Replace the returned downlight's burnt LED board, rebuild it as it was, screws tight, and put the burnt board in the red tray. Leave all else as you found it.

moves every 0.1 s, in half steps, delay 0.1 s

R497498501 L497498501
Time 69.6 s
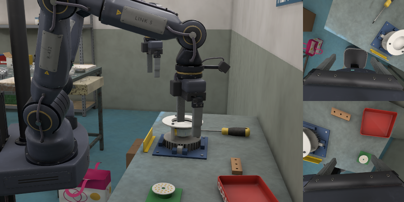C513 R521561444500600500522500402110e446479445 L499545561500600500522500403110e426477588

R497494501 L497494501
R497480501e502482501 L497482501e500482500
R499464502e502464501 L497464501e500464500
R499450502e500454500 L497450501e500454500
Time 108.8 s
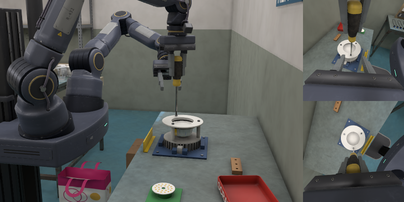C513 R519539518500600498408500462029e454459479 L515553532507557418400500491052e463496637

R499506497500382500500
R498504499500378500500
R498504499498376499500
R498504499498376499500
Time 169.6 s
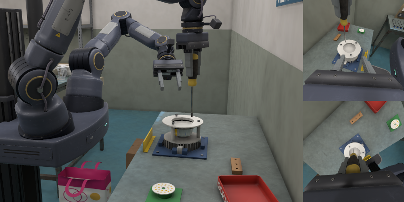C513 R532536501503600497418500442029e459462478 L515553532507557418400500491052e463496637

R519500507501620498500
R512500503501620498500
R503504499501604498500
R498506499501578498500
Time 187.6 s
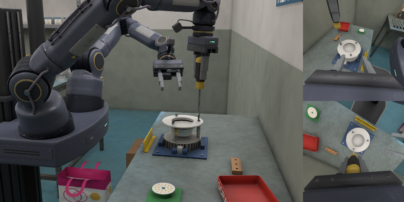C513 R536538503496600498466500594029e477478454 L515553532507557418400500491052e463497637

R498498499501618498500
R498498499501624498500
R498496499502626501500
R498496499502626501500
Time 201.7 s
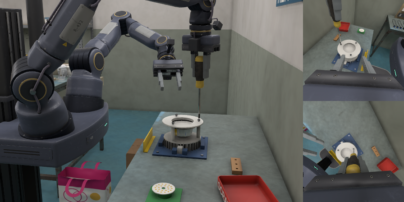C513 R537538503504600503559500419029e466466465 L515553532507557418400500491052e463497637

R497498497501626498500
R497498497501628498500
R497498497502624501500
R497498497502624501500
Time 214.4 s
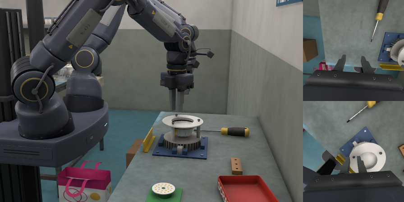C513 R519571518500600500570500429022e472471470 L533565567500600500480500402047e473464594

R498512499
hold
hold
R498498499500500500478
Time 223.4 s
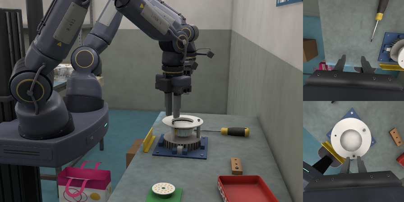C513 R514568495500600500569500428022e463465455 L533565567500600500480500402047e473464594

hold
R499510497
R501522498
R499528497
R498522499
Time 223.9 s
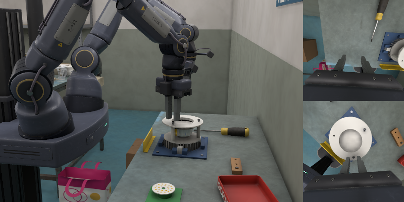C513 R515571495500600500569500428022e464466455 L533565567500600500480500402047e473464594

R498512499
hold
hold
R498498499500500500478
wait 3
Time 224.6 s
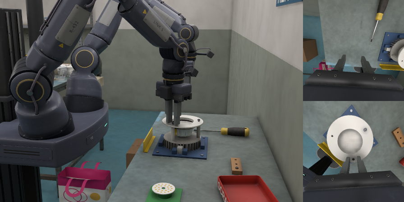C513 R515574495500600500569500428022e466467455 L533565567500600500480500402047e473464594

hold
hold
hold
R498494499
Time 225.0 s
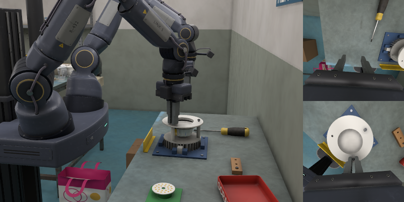C513 R515574495500600500569500428008e466467455 L533565567500600500480500402047e473464594

R498490499
R498488499
R497490501
R497492501
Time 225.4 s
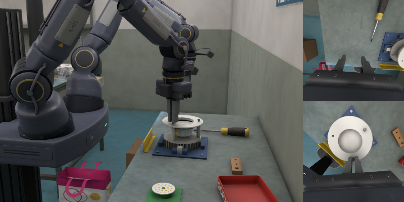C513 R515572495500600500569500428008e465467455 L533565567500600500480500402047e473464594

R498494499
hold
hold
hold
R499478497
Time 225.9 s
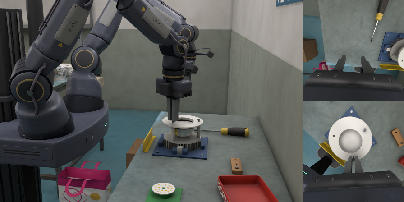C513 R515571495500600500569500428008e465466455 L533565567500600500480500402047e473464594

R505460494
R521458483
R538472471
R558486456
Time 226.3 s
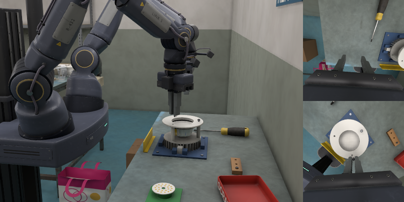C513 R518564493500600500569500428008e463466453 L533565567500600500480500402047e473464594

R576494445
R586500438
R590500434498500499500
R587502435
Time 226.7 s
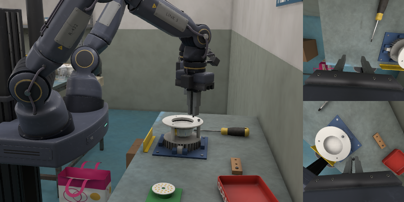C513 R532563483500600501569501428008e469470451 L533565567500600500480500402047e473464594

R587508436
R579526444
R569544450
R551564462
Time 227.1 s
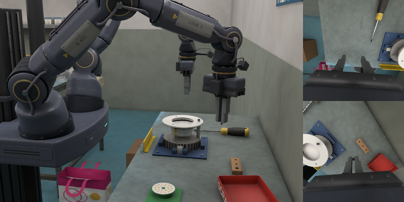C513 R550566470499600500569501428008e479481449 L533565567500600500480500402047e473464594

R537578473
R520574485
R507558494
R500534500
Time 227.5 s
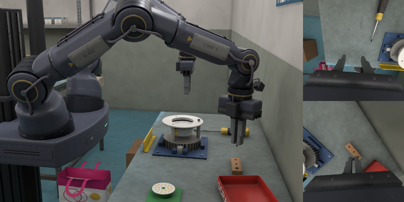C513 R559582464500600500569500428008e488494449 L533565567500600500480500402047e472464594

R496520500
R498508499
R498504499
hold
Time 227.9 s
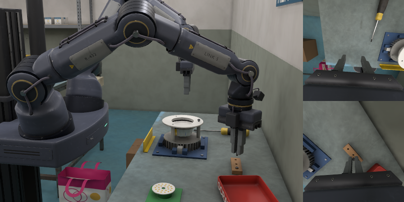C513 R559586464500600500569500428008e488495449 L533565567500600500480500402047e472464594

hold
R497518501
R497534501
R497538501
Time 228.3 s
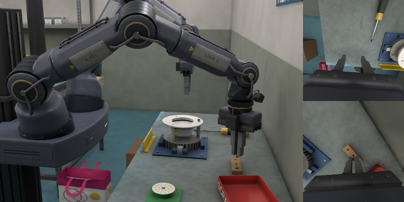C513 R559589464500600500569500428008e489496449 L533565567500600500480500402047e472464594

R498524499
R498516499
R498510499
R498504499
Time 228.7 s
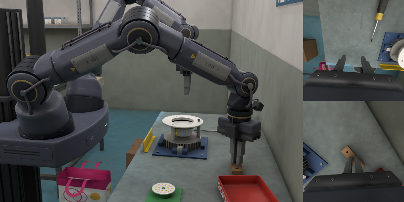C513 R559594464500600500569500428008e490500449 L533565567500600500480500402047e472464594

hold
hold
R498500499500500500514
hold
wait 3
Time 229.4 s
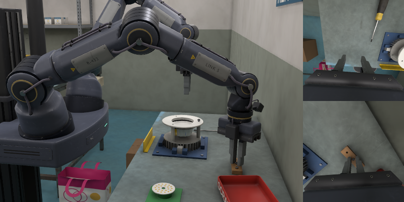C513 R559594464500600500569500428020e490500449 L533565567500600500480500402047e473464594

hold
R495484502
R496458500
R496424505
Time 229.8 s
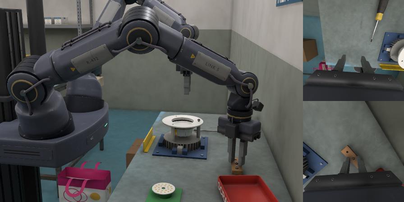C513 R559592464500600500569500428022e490499449 L533565567500600500480500402047e473464594

R492400512
R483392527
R470402546
R458424567
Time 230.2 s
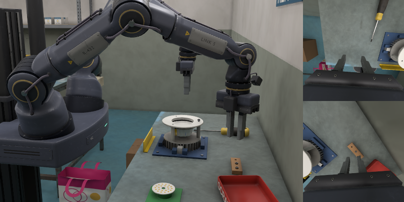C513 R557573468500600500569500428022e485489450 L533565567500600500480500402047e472464594

R447446586e470454521
R439468598
R439486599
R444496593
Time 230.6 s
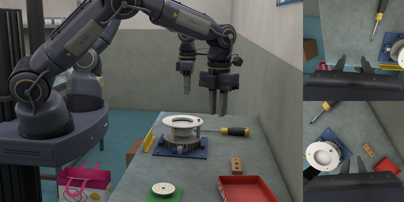C513 R546563486500600500569500428022e478479455 L533565567500600500480500402047e473464594

R452500579
R464506558
R476516533
R486522516
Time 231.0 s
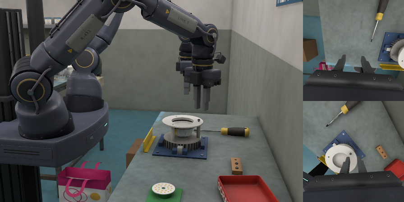C513 R537564501500600499569500428022e476475462 L533565567500600500480500402047e473464594

R494518504
R498510499
R498506499
hold
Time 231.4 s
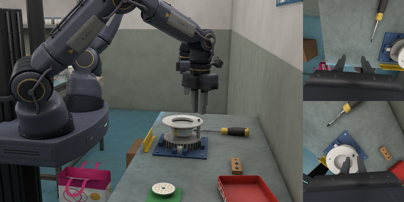C513 R536567503500600500569500428022e477476463 L533565567500600500480500402047e473464594

R498500499
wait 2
R498512499
R498524499
R498530499
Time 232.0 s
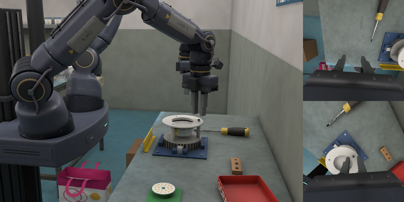C513 R536570503500600500569500428022e477476463 L533565567500600500480500402047e473464594

R498524499
hold
hold
R498498499
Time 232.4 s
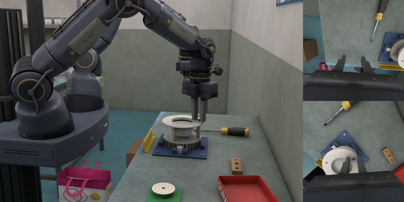C513 R536574503500600500569500428022e479478464 L533565567500600500480500402047e473464594

R498500499501500498478
hold
hold
hold
hold
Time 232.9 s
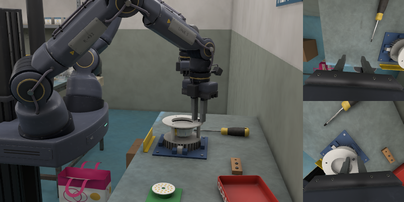C513 R536574503501600500569500428016e479478463 L533565567500600500480500402047e473464594

hold
R498496499
R498492499
R498488499
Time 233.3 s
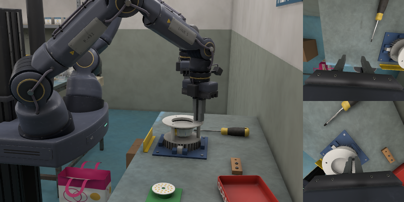C513 R536574503500600500569500428008e479478463 L533565567500600500480500402047e473464594

R498488499
R498490499
R498492499
hold
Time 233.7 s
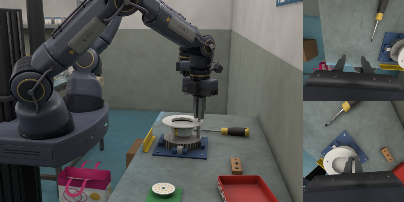C513 R536571503501600500569500428008e478477463 L533565567500600500480500402047e473464594

hold
hold
R497480497
R502460492
R512456479
